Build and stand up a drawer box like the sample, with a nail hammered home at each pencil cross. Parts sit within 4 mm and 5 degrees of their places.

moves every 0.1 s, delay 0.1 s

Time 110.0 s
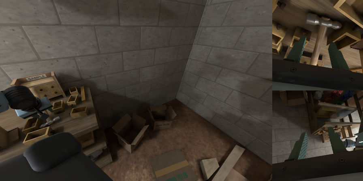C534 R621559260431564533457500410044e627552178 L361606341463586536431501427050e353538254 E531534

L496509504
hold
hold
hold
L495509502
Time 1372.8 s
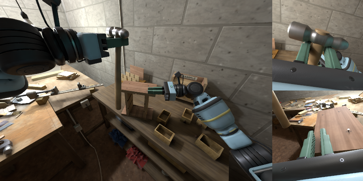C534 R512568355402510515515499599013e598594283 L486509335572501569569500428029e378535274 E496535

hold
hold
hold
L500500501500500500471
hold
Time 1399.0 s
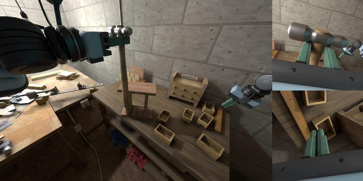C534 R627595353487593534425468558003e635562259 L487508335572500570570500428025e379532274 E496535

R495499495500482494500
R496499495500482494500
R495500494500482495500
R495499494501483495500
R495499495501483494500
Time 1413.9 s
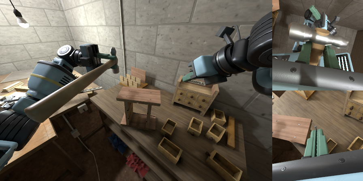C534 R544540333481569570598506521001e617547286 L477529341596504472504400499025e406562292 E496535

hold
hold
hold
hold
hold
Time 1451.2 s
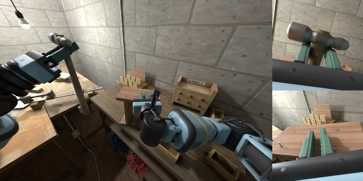C534 R505568348493511599600502507013e585577299 L449512331556472578581499442028e373582260 E496535

L501504502487500509500
L501504502487500509500
L501503502489500509500
L500501501494500506500
hold
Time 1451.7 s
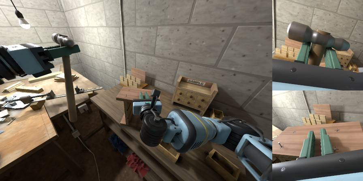C534 R505568348493511599600502507013e585577299 L449513331558499581581500442028e369568261 E496535

hold
L500500502
L501500502500500500472
hold
hold
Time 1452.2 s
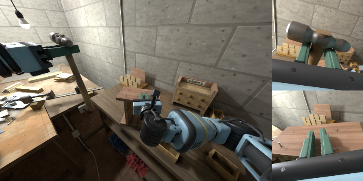C534 R505568348493511599600502507013e585577299 L449514331558500581581500442028e369568261 E496535

hold
hold
hold
hold
hold
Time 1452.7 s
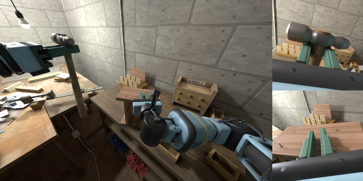C534 R505568348493511599600502507013e585577299 L449514331558499581581500442025e369568261 E496535

L503502502497502499500
L506505503493504498500
L508507504490506497500
L510508505488507497500
L512509504486508497500
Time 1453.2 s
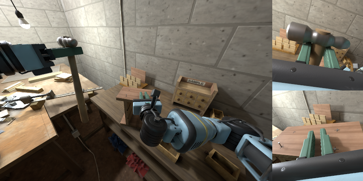C534 R505568348493511599600502507013e585577299 L452516332565508576576488436025e370567263 E496535

L513510504485508496500
L513510504485508496500
L513510504485509496500
L513509504485509496500
L513509504485509496500
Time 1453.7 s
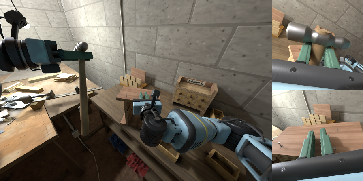C534 R505568348493511599600502507013e585577299 L459522333577522560564463432025e375566269 E496535

L513509504484509496500
L513510504484508496500
L513509504485508496500
L513508503485508496500
L512508503485509496500
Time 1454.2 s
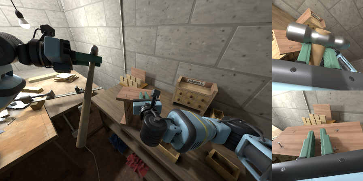C534 R505568348493511599600502507013e585577299 L467527334588530537548437438025e381566276 E496535

L512508503485509496500
L512509504485508496500
L513508504485508496500
L512508503484509496500
L512507503484509496500
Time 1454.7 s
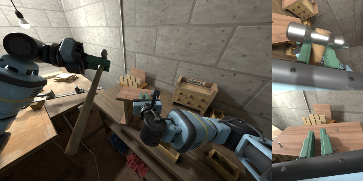C534 R505568348493511599600502507013e585577299 L473531335594531515534420451025e390568282 E496535

L512507503485508496500
L512507503485508496500
L512508503485508496500
L511507504485508496500
L511507504484509497500
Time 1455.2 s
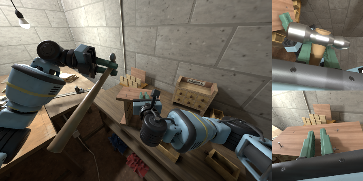C534 R505568348493511599600502507013e585577299 L479535336597524492521406472025e399569287 E496535

L511507503485509497500
L512506503485508496500
L511506504484508496500
L511506504485508496500
L510507504486507496500
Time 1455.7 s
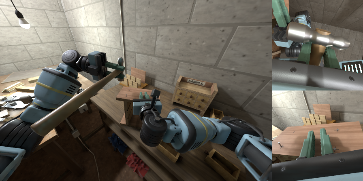C534 R505568348493511599600502507013e585577299 L485539337595511471511401497025e410570291 E496535

L508512503489506497500
L505517503492504498500e507506500
L503518503496502499500e502507499
L501516502e500507498
L500511501
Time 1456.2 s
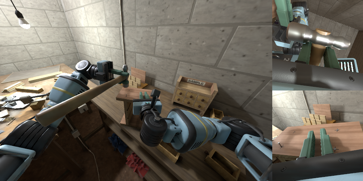C534 R505568348493511599600502507013e585577299 L488546338593504464507401509025e414574291 E496535

hold
hold
hold
hold
L499464500498500500500
L497445498497500500500
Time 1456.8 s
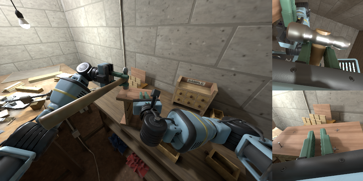C534 R505568348493511599600502507013e585577299 L488542338593503464507401510025e414572291 E496535

L498509498e495507496
L499597502e494552480
L499560504e497532488
L500442502e502469511
L502428501499500502500e502459515
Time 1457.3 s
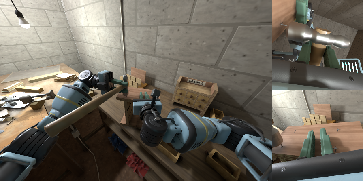C534 R505568348493511599600502507013e585577298 L487545337593502464507401512025e414574290 E496535

L502520499e498510495
L499589502e497548482
L497515503e500510497
L500417502e503452517
L503456500e501474509
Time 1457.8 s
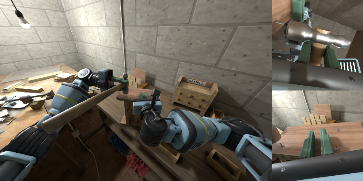C534 R505568348493511599600502507013e585577298 L487540337593502464507401511025e414571291 E496535

L502568500e497535486
L498576504
L497466503
L502421502e503454517
L504497499e498497499
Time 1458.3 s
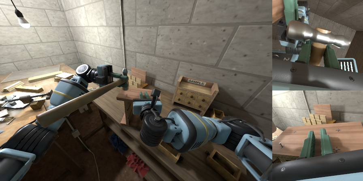C534 R505568348493511599600502507013e585577299 L487537337593503464508401510025e414570292 E496535

L501590501e497547481
L497538503e499522492
L498423502e503458516
L502441502e501466513
L503546499e498524490
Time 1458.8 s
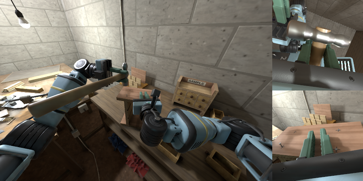C534 R505568348493511599600502507013e584577299 L487537337593504464508401510025e413569292 E496535

L499585503e498547482
L497489503e500495502
L501417502e502451518
L502474499e500485505
L501583501e498543483
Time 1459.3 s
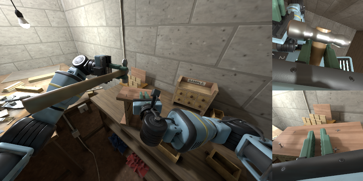C534 R505568348493511599600502507013e584577299 L487539337593505464509401509025e413571292 E496535

L498560504e498534488
L498444502e502470511
L502429501e502459515
L503523499e498511495
L500592502e497550482
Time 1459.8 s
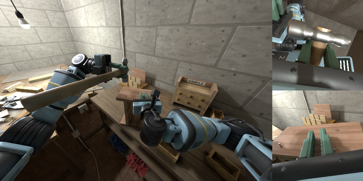C534 R505568348493511599600502507013e584577299 L487546337593504464508401510025e412574291 E496534

L497536503e499521492
L500470502e500481507
L502467502
L501486501
hold
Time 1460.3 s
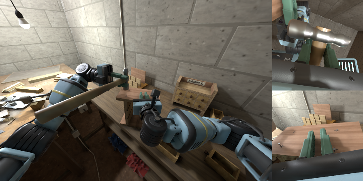C534 R505568348493511599600502507013e584577299 L487548337593503464508401511025e413576290 E496535

hold
hold
hold
L501500500
hold
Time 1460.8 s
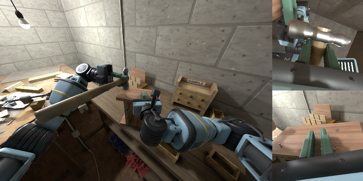C534 R505568348493511599600502507013e585577299 L487548337593503464507401511025e413576290 E496535

hold
L498465500501500499500
L496447499502500499500
L497510499e495505497
L499598503e494550480
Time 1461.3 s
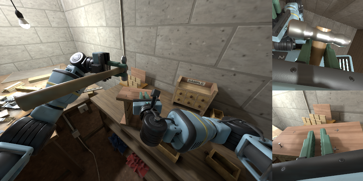C534 R505568348493511599600502507013e584577299 L486540336593504464507401507025e412572292 E496535

L499559504e498532487
L500441501e502469512
L503428501
L502521499
L499590503e497548481
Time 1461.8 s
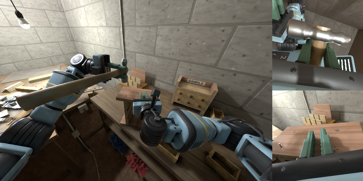C534 R505568348493511599600502507013e584577299 L486545337593504464508401508025e412575291 E496534

L497513504e498507497
L500418502e502453517
L503464500e500480507
L503575500e498538484
L498566504
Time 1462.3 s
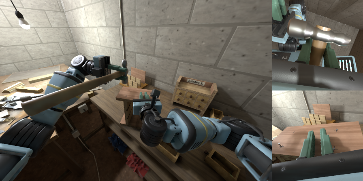C534 R505568348493511599600502507013e584577299 L486553337593504465507401508025e411579289 E496534

L497450502
L501429501e501460515
L503518499e496507495
L500588503e496546481
L497513503e500509497
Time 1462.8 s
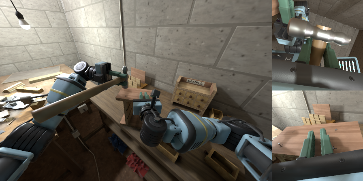C534 R505568348493511599600502507013e584577299 L486557336593501464505401509025e412581288 E496534

L500417501e502454517
L503464500e500479508
L503575501e498538484
L498566504
L497449502
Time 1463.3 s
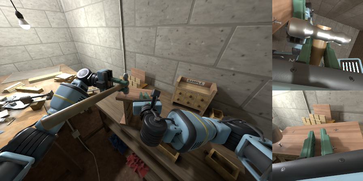C534 R505568348493511599600502507013e585577299 L486556336593501464504400509025e413581287 E496535

L501428501
L503518499e497507495
L500589503e495544481
L497512503e498507497
L500418501e502454517
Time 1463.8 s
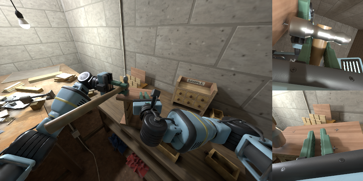C534 R505568348493511599600502507013e585577298 L486547336593502464505401509025e413580288 E496535

L503465500e500480507
L502575501e499539483
L498578504e498543483
L498491502e499497501
L502466502e499479508
